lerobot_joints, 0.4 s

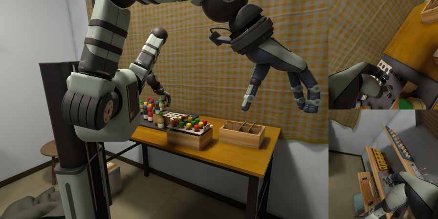R joints 166 -15 -45 110 -47 -25 0, 470 -306 379, 0 0 -100, 100 0 0, 81, tips 13 -10 103, 18 89 104, 3 90 105, -11 90 102. L joints 152 30 -91 130 -49 14 -30, 188 572 159, 1 -1 -100, -64 -77 0, 13, tips 13 -27 105, 20 -52 105, 6 -52 105, -8 -34 55. Torso joints 676. Base. Camera 310 -656 472, -11 96 -27, 99 10 -4
{"right_j1.pos": 166.0, "right_j2.pos": -14.7, "right_j3.pos": -45.1, "right_j4.pos": 110.1, "right_j5.pos": -47.0, "right_j6.pos": -25.0, "right_j7.pos": 0.2, "right_grip.pos": 100, "right_thumb_x.pos": 12.5, "right_thumb_y.pos": -10.3, "right_thumb_z.pos": 103.3, "right_index_x.pos": 17.8, "right_index_y.pos": 89.0, "right_index_z.pos": 104.3, "right_middle_x.pos": 3.3, "right_middle_y.pos": 89.6, "right_middle_z.pos": 105.3, "right_ring_x.pos": -10.5, "right_ring_y.pos": 89.9, "right_ring_z.pos": 102.2, "left_j1.pos": 152.4, "left_j2.pos": 29.5, "left_j3.pos": -91.4, "left_j4.pos": 130.2, "left_j5.pos": -48.9, "left_j6.pos": 13.8, "left_j7.pos": -29.6, "left_grip.pos": 16, "left_thumb_x.pos": 12.9, "left_thumb_y.pos": -26.6, "left_thumb_z.pos": 104.9, "left_index_x.pos": 20.0, "left_index_y.pos": -52.5, "left_index_z.pos": 105.3, "left_middle_x.pos": 5.7, "left_middle_y.pos": -51.9, "left_middle_z.pos": 104.8, "left_ring_x.pos": -8.2, "left_ring_y.pos": -34.0, "left_ring_z.pos": 55.3, "t1.pos": 675.8, "forward.pos": 0.0, "left.pos": 0.0, "turn_left.pos": 0.0}

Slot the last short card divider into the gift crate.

{"right_j1.pos": 165.9, "right_j2.pos": -14.6, "right_j3.pos": -45.1, "right_j4.pos": 110.0, "right_j5.pos": -47.0, "right_j6.pos": -25.0, "right_j7.pos": 0.2, "right_grip.pos": 100, "right_thumb_x.pos": 12.5, "right_thumb_y.pos": -10.3, "right_thumb_z.pos": 103.3, "right_index_x.pos": 17.8, "right_index_y.pos": 89.0, "right_index_z.pos": 104.3, "right_middle_x.pos": 3.3, "right_middle_y.pos": 89.6, "right_middle_z.pos": 105.3, "right_ring_x.pos": -10.6, "right_ring_y.pos": 89.9, "right_ring_z.pos": 102.2, "left_j1.pos": 149.5, "left_j2.pos": 35.7, "left_j3.pos": -96.1, "left_j4.pos": 128.4, "left_j5.pos": -52.0, "left_j6.pos": 17.6, "left_j7.pos": -26.3, "left_grip.pos": 17, "left_thumb_x.pos": 13.0, "left_thumb_y.pos": -26.4, "left_thumb_z.pos": 104.9, "left_index_x.pos": 20.0, "left_index_y.pos": -52.4, "left_index_z.pos": 105.3, "left_middle_x.pos": 5.7, "left_middle_y.pos": -52.0, "left_middle_z.pos": 104.8, "left_ring_x.pos": -8.2, "left_ring_y.pos": -34.0, "left_ring_z.pos": 55.3, "t1.pos": 675.8, "forward.pos": -0.1, "left.pos": 0.0, "turn_left.pos": 0.0}
